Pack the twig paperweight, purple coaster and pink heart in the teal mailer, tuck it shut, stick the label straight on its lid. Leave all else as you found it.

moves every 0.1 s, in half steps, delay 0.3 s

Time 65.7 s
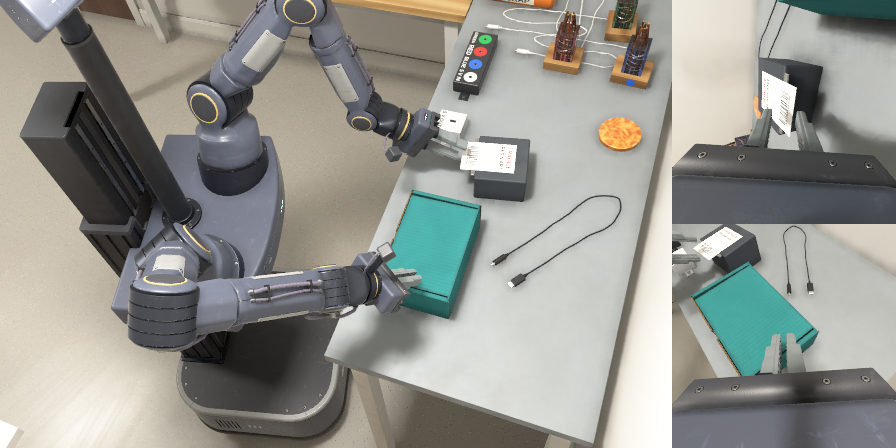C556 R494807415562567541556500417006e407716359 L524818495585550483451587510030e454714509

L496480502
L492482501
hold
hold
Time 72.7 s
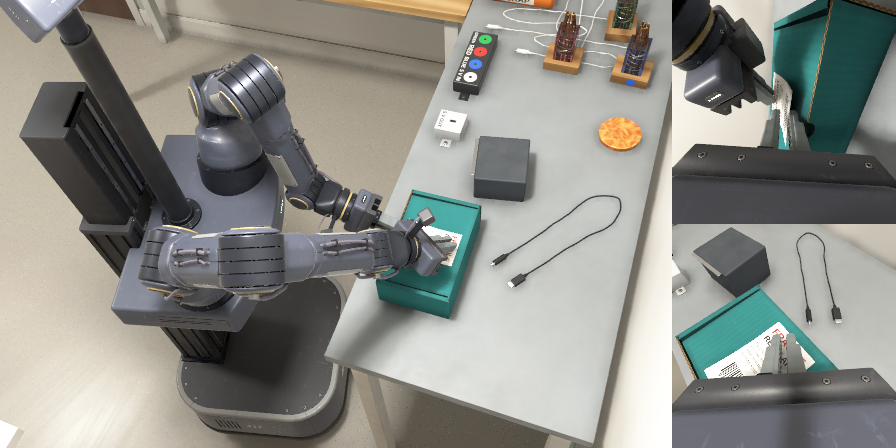C556 R512817438563566542556500417006e437719379 L492816444588534466468594512010e431718462

L465494515
L464490527501502502500
R492506501 L476482539501504506500
R483496507 L501470556500506511500e511452570
R472486512 L524462570500508515500e517438608
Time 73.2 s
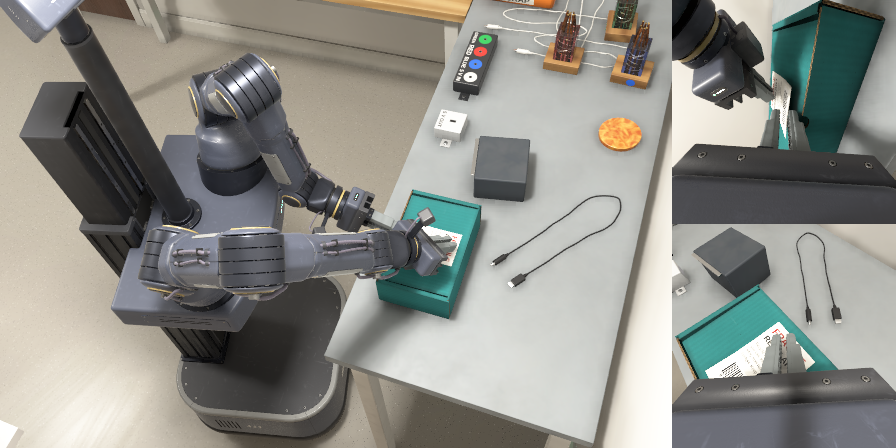C556 R512817438563566542556500417006e437719379 L487815447587535466468594513010e429717463

R460486518 L532458578501510517500
R452498519 L532458578503510516500
R466512513 L534456577503510516500
R487518506 L531458572501510517500
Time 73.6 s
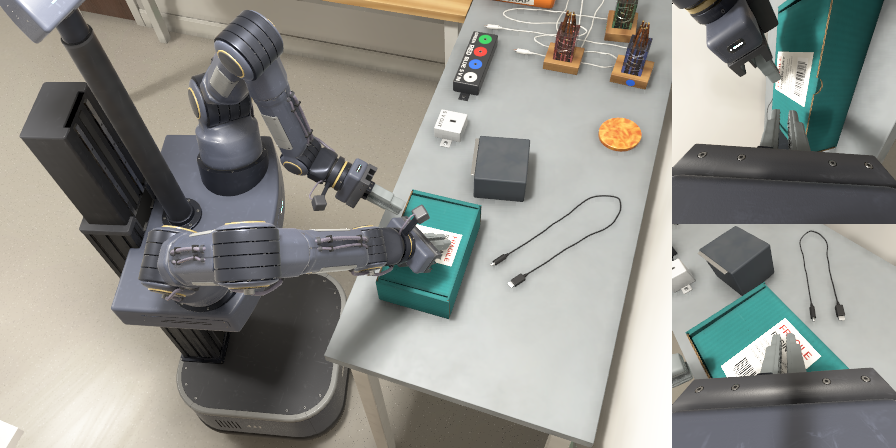C556 R507815440562567541556500417006e434716381 L490808460581544461459590515010e432705484

R498514501 L520474546
R496504502 L505490515
R486494502 L499498498
R474484509
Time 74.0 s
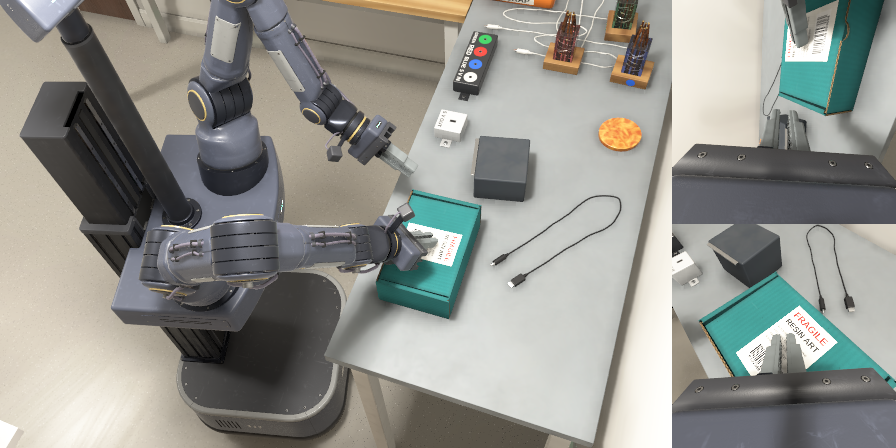C556 R503817441562566541556500417006e435716382 L496800475573552457451585519010e427697513

R461486517e482476519
R453498518e492484521
R468512512e507498510
R486520504e516512502
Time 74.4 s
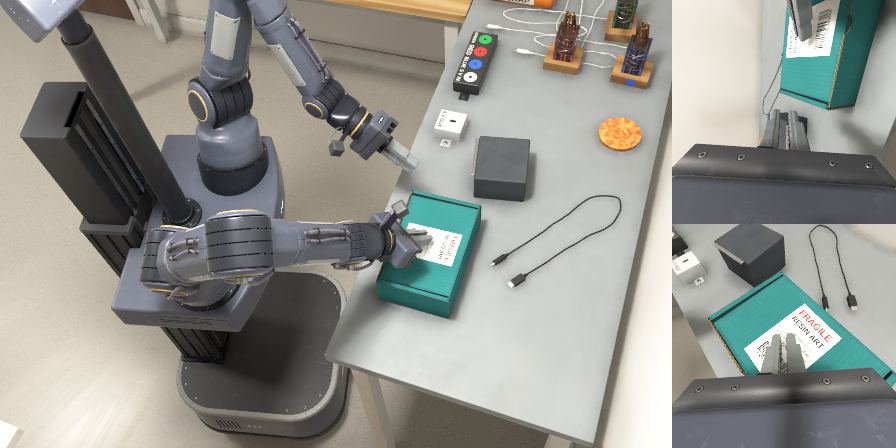C556 R499816443562567541556500417006e433714383 L497800475573552457451585519010e427697514

R498514501e513510499
Re506506499
hold
hold
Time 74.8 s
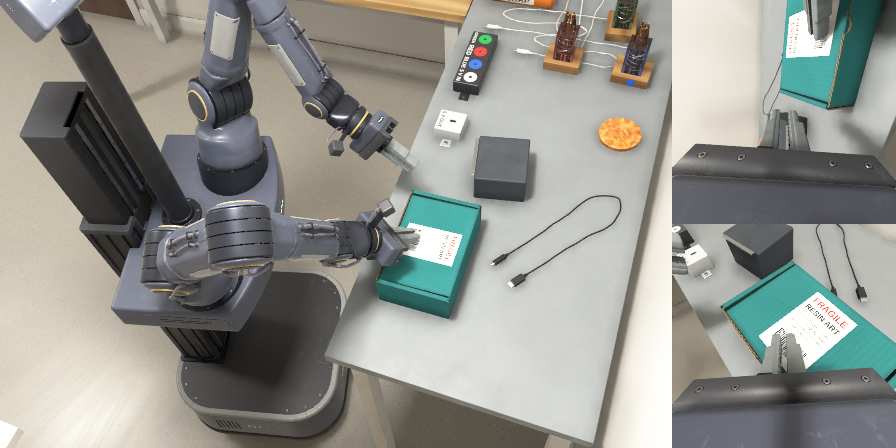C556 R494818445562566541556500417006e433713385 L497800475573552457451585519010e427697513

R496476495499500503540 L498498501500500500540
R490448487499498503540
R481438467500498500540
R469446444500500500540
R468458436500500500540
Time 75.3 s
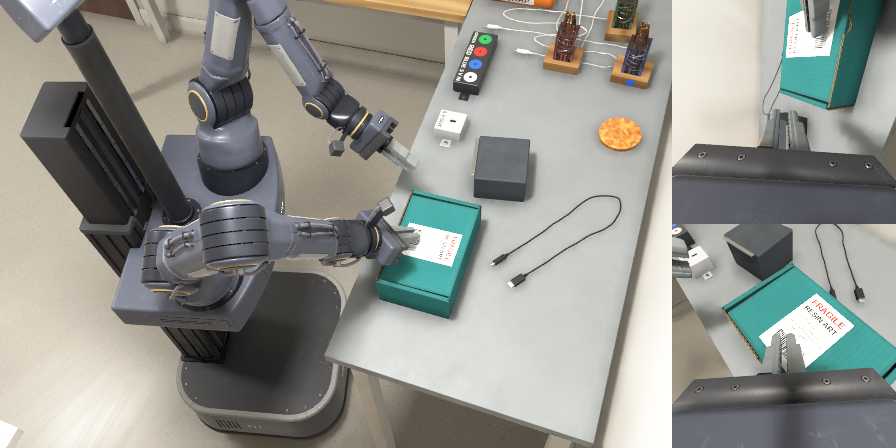C556 R494814444562567541556500417006e431712385 L497800475573552457450585519010e427697513

R468466437500500500527
R471470443
R474472450
R477476453
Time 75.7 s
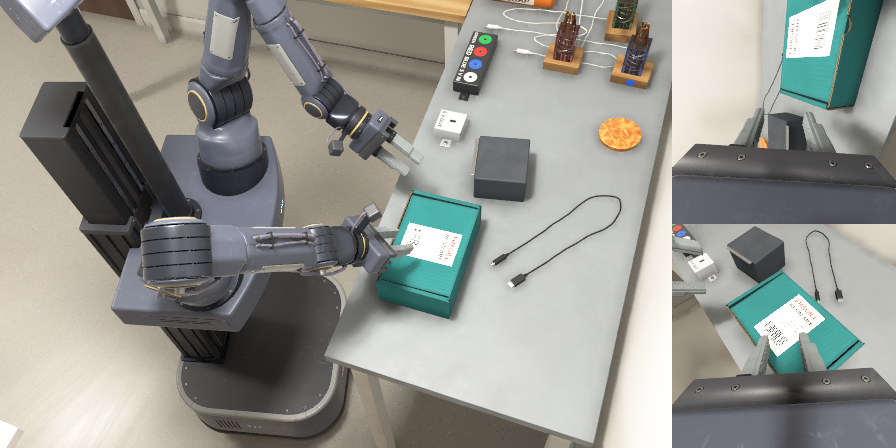C556 R488804432562567542556500417044e414706376 L496800475573552457451585519050e427697514

R481480462
R490490482
hold
hold
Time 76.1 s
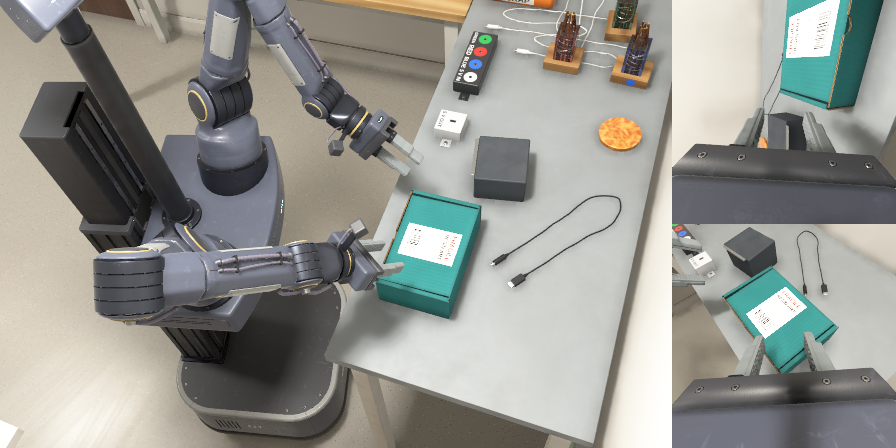C556 R482798420561567541556500417050e395708364 L496800474573552457451585519050e427697514

R498498501
hold
hold
hold
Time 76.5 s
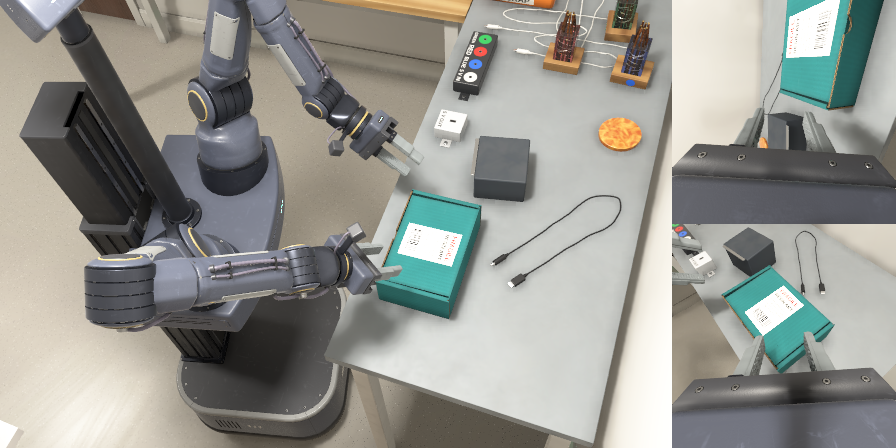C556 R482797420561567542556500417050e394708364 L497800475573552457451585519050e427697514

hold
hold
hold
hold
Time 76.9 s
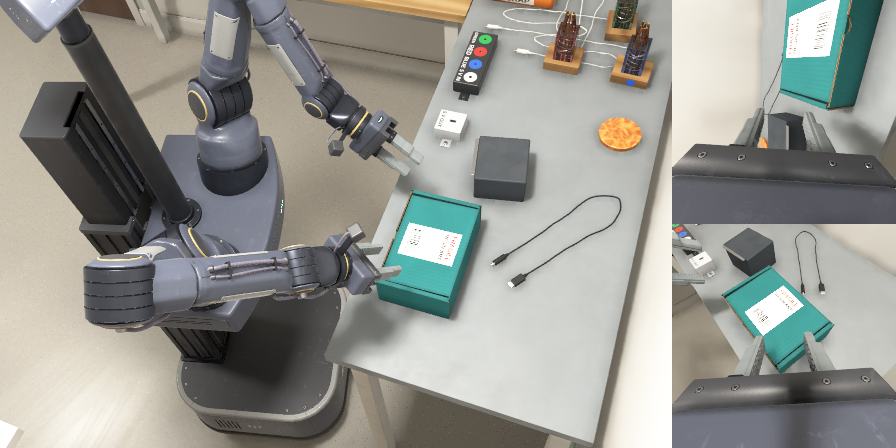C556 R482797420561567542556500417050e394708364 L497800474573552457451585519050e427697514

hold
hold
hold
hold
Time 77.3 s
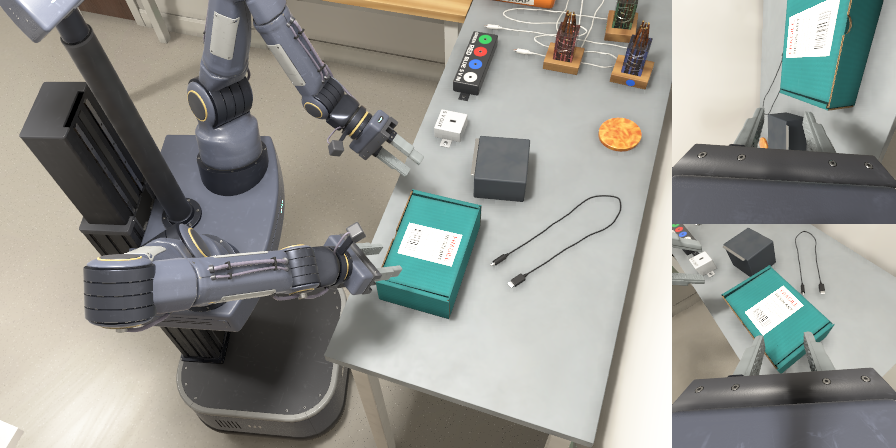C556 R482797420561567542556500417050e394708364 L497800474573552457451585519050e427697514

done
